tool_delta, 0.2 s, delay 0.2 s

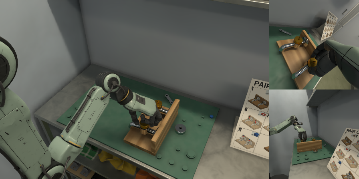R 18 724 614, 0 100 -1, 100 0 -1, 41, tips 20 26 149, 31 87 150, 8 86 150, -13 49 74. Base. Camera 841, -2 66 75, 100 3 0

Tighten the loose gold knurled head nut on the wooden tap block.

R499499500500501437501t500500500i500500500m500500500r500499504 B500500500
